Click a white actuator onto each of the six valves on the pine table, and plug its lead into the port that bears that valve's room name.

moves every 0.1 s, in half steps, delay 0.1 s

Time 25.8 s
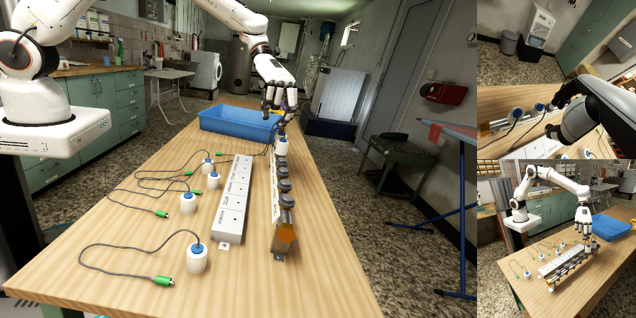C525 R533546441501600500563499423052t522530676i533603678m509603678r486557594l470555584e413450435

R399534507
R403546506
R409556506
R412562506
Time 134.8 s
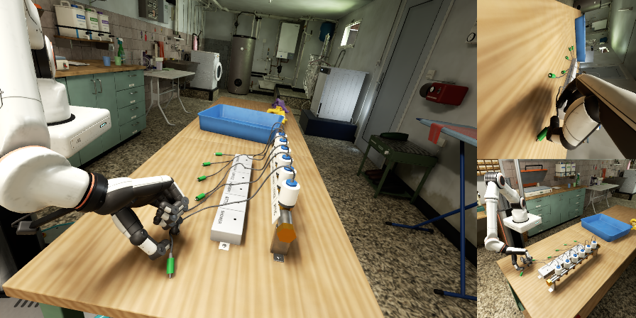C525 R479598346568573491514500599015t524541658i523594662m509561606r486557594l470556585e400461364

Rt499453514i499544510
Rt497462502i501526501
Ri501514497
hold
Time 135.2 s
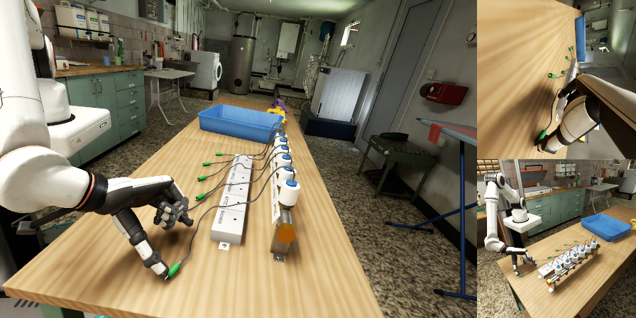C525 R479598346568573491513500599088t523492677i521642678m509561606r486557594l470556585e400461365

Ri500504499
hold
hold
R493474501t500506501i500497501
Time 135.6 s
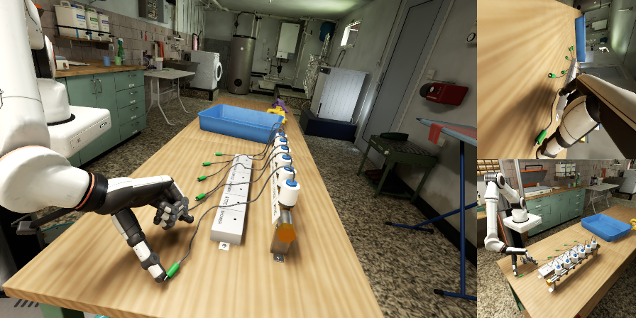C525 R479598346568573491513500599099t521485675i521649676m509561606r486557594l470556585e400461365

R489450502500498500500t500509502i500493502
R489438499497486503500t500513501i500489502
R495440497496470504500t500513500i500489501
R503452492492456509500t500510500i500489500
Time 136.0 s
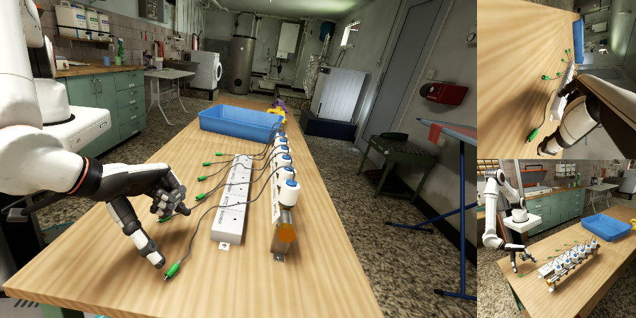C525 R478587346568573494506502600082t522497677i521638679m509561606r486557594l470556585e396455369

R510470491489448515500t500511500i500490500
R516480488486444520500t500513500i500490500
R519484488482446524500t500512500i500489500
R520486493479450527500t500510500i500490500
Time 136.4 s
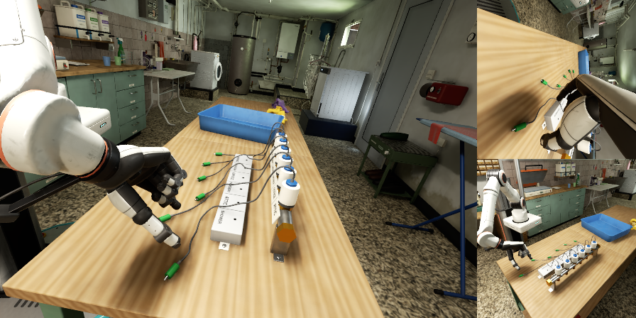C525 R479581345560579511472508596063t522510677i522627678m509561606r486557594l470556585e401458368

R522488494477452531500t500509500i500490500
R520492495472458535500t500509500i500489500
R521494497471462537500t500509500i500489500
R523496501468464539500t500509500i500488500
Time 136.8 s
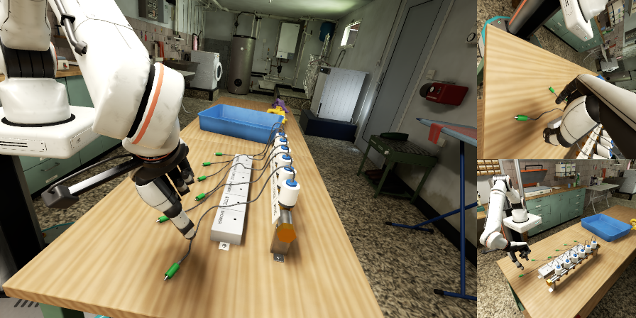C525 R482580344536592514438513578044t522522677i522613678m509561606r486557594l470556585e413466372

R523502501465468539500t500509500i500487500
R521506503461474540500t500510500i500487500
R520512501458478540500t500510500i500493500
R518520502458482537500t500501499i500497499
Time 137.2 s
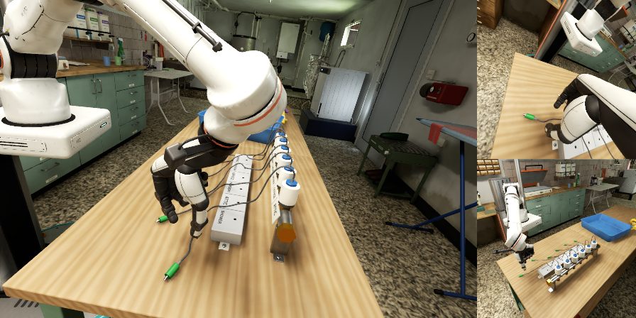C525 R485580342504600492417507555022t522535677i522595679m509561606r486557594l470556585e429480381

R513526502461486535500t500504499i500493498m500500498r500501498l501500498
R507528502469490525500t500503500i500498500m499500500r500501500l501500500
R503528500478494517500t500503500i500498500m499500499l500500499
R499516499487498509500t500505499i500495499m500501497r500500497l500500498
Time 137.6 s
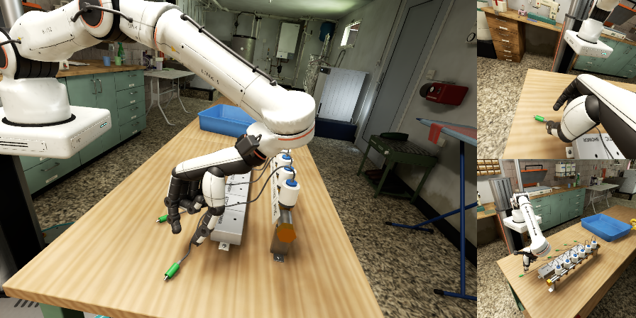C525 R487585341485594469411501546015t522539676i522590677m509561604r486557593l470556584e437491386

R500506500t499500500i499500500m500501501r500500501l500500501
hold
hold
Ri500501500
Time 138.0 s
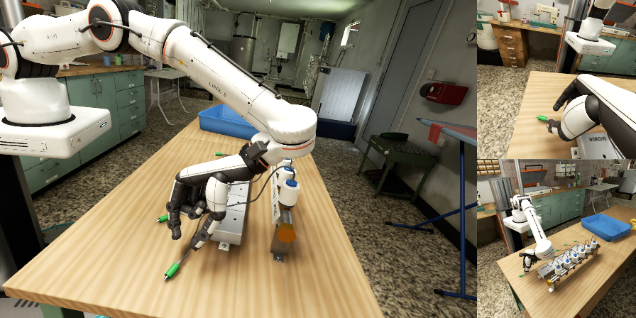C525 R487587340482591464411500545014t521541676i522591678m509562605r486557593l470556584e439495387

Rm499500500
hold
hold
Ri500501500
hold
Ri501500500m499500500
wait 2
Rm499500500
Ri500501500
Ri501501500m499500500
hold
Ri501501500
hold
Ri501501500m499500500
hold
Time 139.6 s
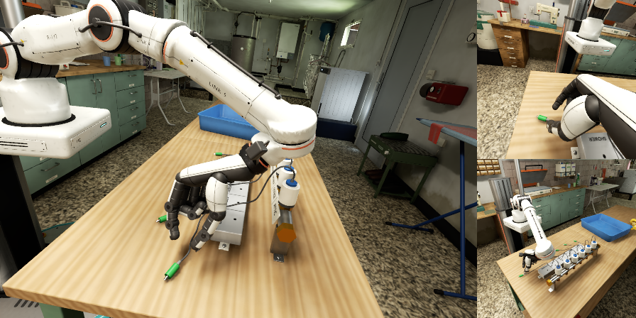C525 R487587340482591464411500545015t521541676i526592678m506562606r486558594l470556585e439495387

hold
R491520492t500502500i499499500
R484542485
R481554482
R485548484t500499500i500503500m499500500
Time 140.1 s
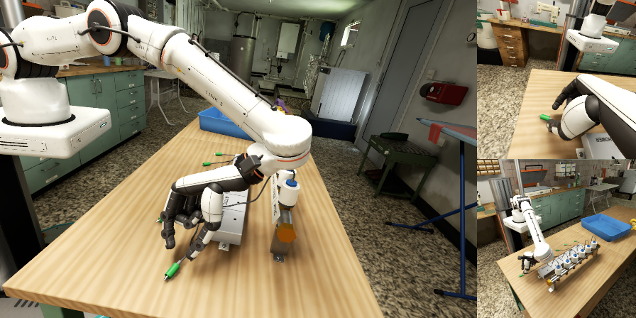C525 R485593338482591464411500545013t521542676i526591678m506562606r486557594l470556585e439497386

R489538488t500503499i500499499m499500498r500500498l500500498
R492528491t500501500i500501500m499500500r500499500l500500499
R496512496
Rt500499501i500501501m499499501r500500501l501500501
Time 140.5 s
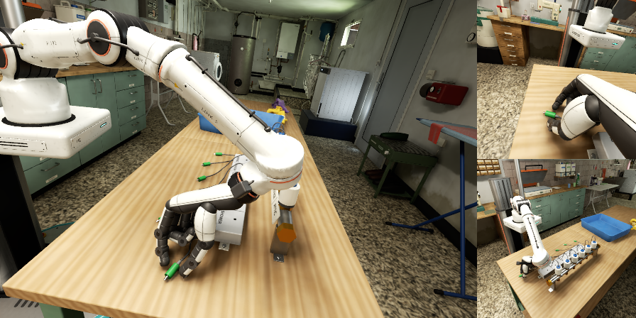C525 R483601336482591463411500545011t522544676i526592678m505562605r486557594l469556584e439502384

R497502500m498500500
Ri501499500m498500500
Rt500499500i501502499
Rt500504499i502497499m499500498r500500498l500500499
R497500500t500509498i502493498m499499495r500500496l500500496
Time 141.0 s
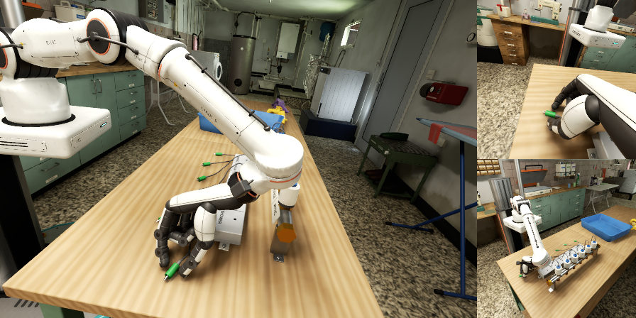C525 R483601336482591463411501545010t522545676i528592677m503562606r486557594l470556585e439501384

Rt501513497i502488497r500500496l501500496
Rt501512497i502489497m499499495r500500496l501501496
Rt500505498i499496498m501500495r500500496l501501496
Ri497496499m502500495r500500496
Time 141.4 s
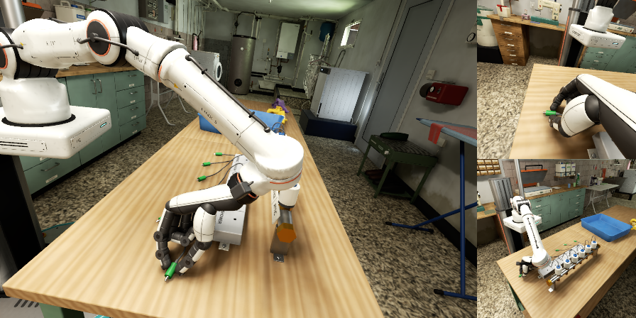C525 R483601335482591464411500545000t522554674i532583676m503561600r486557589l470556580e439502384

R499494501t501504499i496496499m503500495r500501496l500501497
R499488501t502505499i497495499m502500496r500501496l500501497
R497482503t502506498i498494498m502500496r500501496l500501497
R497478503t500501500i498499500m502501497r499501497l500501497
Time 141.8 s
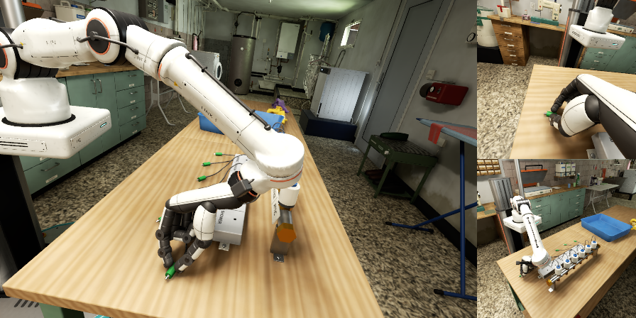C525 R483600335482591464411500545000t523558673i527580675m506561593r486558584l470558576e439501384

R499470501t499500500i498500500m502502498r499502498
R497466500t500501500i499499500m501502498l500501499
R497476500t499494503i497507503m500500514r500498512l501497511
R499490501t499494504m500499515
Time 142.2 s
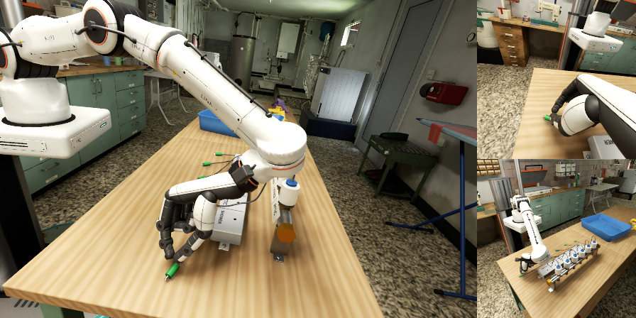C525 R483594335482591464411501545000t522558673i525581676m508562593r486558584l469558576e438496385

Rt499496503i498504502r500499510
Rt500502501i499498501m501500504
Rt500505500i500497500m500500501
Rt500505500i500496500
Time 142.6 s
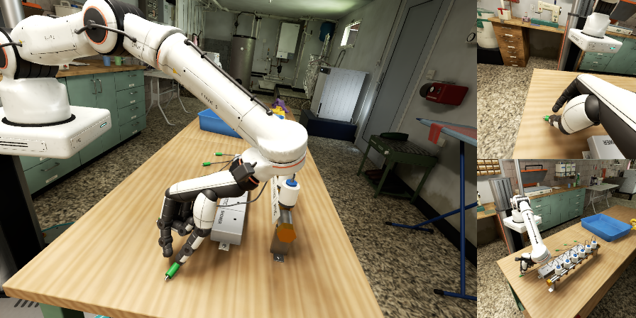C525 R483594336482591464411500545000t521555677i523584678m509562606r486557594l470555584e438497385

Rt500504500i500495500
hold
Rt500499500m501500500
Rt500489500i499505500
